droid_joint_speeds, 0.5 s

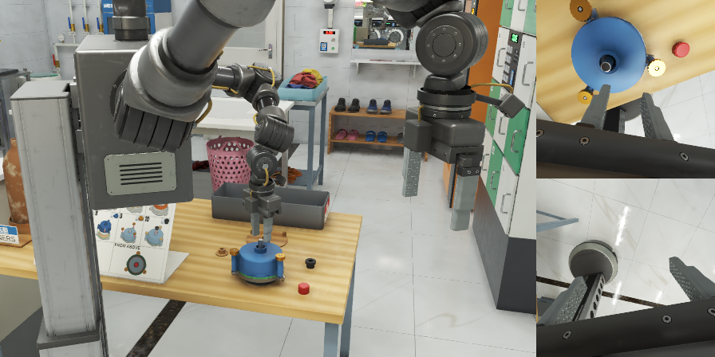R joints -19 131 19 113 -69 33 132, 416 -478 505, 0 0 -100, 0 -100 0, 110. L joints 80 28 -117 124 -68 -25 27, 356 203 154, 0 0 -100, 40 -92 0, 40. Torso joints 894. Base. Camera 30 -1045 765, 25 91 -33, 96 -26 1

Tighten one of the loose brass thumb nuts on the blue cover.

[0.00, 0.00, 0.00, 0.00, 0.00, 0.00, 0.00, 0.00, -0.09, -0.06, 0.13, -0.30, -0.01, 0.08, 1.68, 0.63, -0.001, 0.000, 0.000, 0.000]
